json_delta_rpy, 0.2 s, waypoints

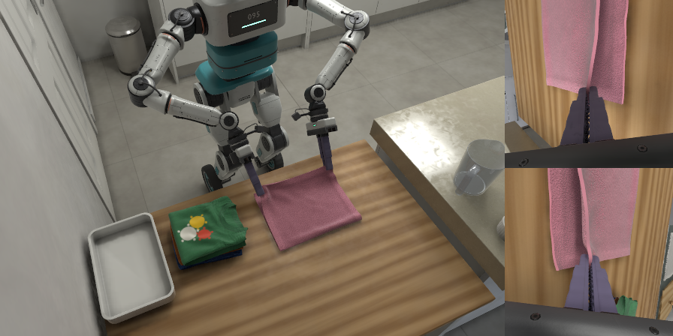R 635 -247 850, 73 3 -68, 68 -18 71, 3. L 657 16 850, 72 -19 -67, -69 -5 -72, 3. Base. Camera 1325 -624 1952, -56 28 -78, 48 88 -2

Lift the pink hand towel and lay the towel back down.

{"right": {"position": {"x": -3.9, "y": 0.1, "z": -7.6}, "rotation": {"roll": -0.5, "pitch": 1.0, "yaw": 0.1}, "grip": 0.00}, "left": {"position": {"x": -6.4, "y": 0.0, "z": -7.6}, "rotation": {"roll": 0.6, "pitch": -1.0, "yaw": 0.0}, "grip": 0.00}, "base": {"forward": 0.5, "left": 0.0, "turn_left": 0.0}}
